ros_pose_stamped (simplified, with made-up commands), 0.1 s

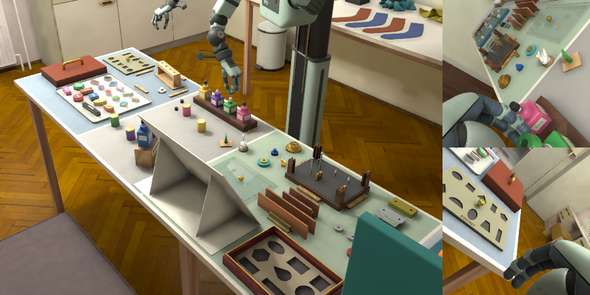R 473 -486 116, 9 -2 -100, 99 -8 9, 24, tips 12 21 105, 20 57 106, 5 58 106, -8 34 55. L 462 298 123, 1 1 -100, 27 -96 0, 17, tips 12 -23 104, 20 -52 105, 5 -53 105, -8 -36 47. Base. Camera 1173 1754 942, -35 -75 -56, -91 42 0
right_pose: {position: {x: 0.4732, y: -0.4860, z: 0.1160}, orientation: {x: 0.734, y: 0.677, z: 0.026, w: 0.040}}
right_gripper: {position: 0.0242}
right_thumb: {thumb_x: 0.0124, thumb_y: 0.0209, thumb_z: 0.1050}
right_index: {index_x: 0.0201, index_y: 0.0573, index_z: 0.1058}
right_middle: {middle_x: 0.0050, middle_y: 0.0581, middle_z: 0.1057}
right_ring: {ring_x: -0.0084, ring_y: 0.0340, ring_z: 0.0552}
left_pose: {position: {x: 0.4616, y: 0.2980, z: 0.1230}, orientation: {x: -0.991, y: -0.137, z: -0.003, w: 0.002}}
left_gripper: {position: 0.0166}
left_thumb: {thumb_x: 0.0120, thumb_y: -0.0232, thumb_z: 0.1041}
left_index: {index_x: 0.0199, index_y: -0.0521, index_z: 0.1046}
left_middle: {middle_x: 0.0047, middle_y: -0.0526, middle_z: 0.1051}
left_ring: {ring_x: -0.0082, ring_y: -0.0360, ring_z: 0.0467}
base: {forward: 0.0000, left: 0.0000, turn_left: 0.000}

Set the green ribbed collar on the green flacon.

right_pose: {position: {x: 0.4729, y: -0.4861, z: 0.1160}, orientation: {x: 0.734, y: 0.677, z: 0.027, w: 0.040}}
right_gripper: {position: 0.0246}
right_thumb: {thumb_x: 0.0125, thumb_y: 0.0207, thumb_z: 0.1050}
right_middle: {middle_x: 0.0049, middle_y: 0.0585, middle_z: 0.1057}
right_ring: {ring_x: -0.0084, ring_y: 0.0338, ring_z: 0.0549}
left_pose: {position: {x: 0.4605, y: 0.2984, z: 0.1226}, orientation: {x: -0.975, y: -0.222, z: -0.003, w: 0.003}}
left_gripper: {position: 0.0016}
left_thumb: {thumb_x: 0.0132, thumb_y: -0.0385, thumb_z: 0.0994}
left_index: {index_x: 0.0188, index_y: -0.0451, index_z: 0.1022}
left_middle: {middle_x: 0.0046, middle_y: -0.0447, middle_z: 0.1018}
left_ring: {ring_x: -0.0082, ring_y: -0.0361, ring_z: 0.0466}
base: {forward: 0.0000, left: 0.0001, turn_left: 0.000}
